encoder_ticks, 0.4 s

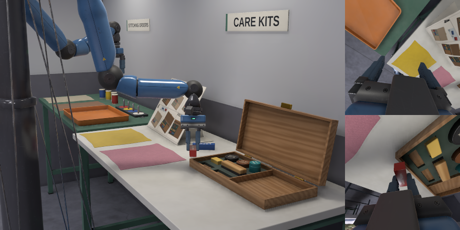R joints 54 5 83 -19 -89 -85, 239 -566 89, -29 -17 -94, 52 -85 -1, 25. L joints -8 36 78 0 -114 8, 623 136 312, 0 0 -100, 0 -100 0, 94. Torso joints 845. Base. Camera -1067 -1305 525, 83 53 -20, 54 -84 0
2668,2104,2988,1827,1032,1077,25,1955,2460,2938,2048,747,2141,94,845,0,0,2048

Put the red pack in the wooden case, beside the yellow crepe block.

2677,2127,2961,1828,1103,899,22,1954,2460,2937,2048,747,2141,94,845,0,0,2048
